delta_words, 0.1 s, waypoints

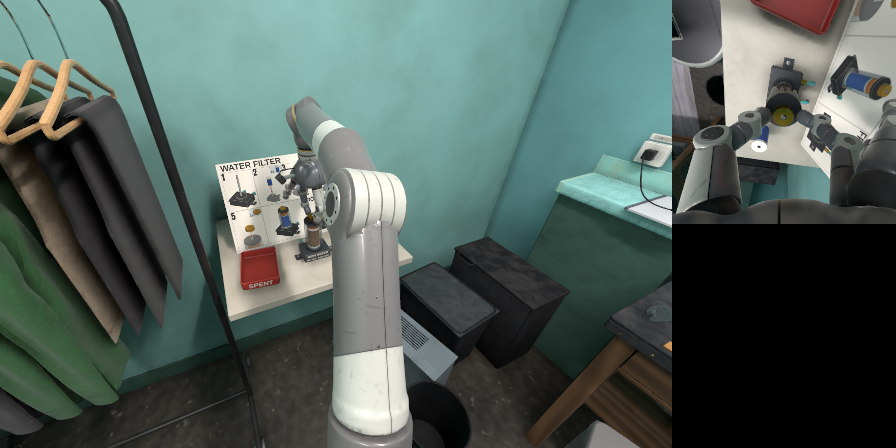R -74 439 726, 0 100 0, -54 0 84, 35, tips 0 -30 176, 30 124 157, 0 28 178, -30 124 157. Base. Head -41 33. Camera 600, 0 55 83, 100 0 0

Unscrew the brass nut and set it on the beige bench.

R right 1 cw 35 close 1t500501500i500500500m500500500r500500500 B500500500 E501500
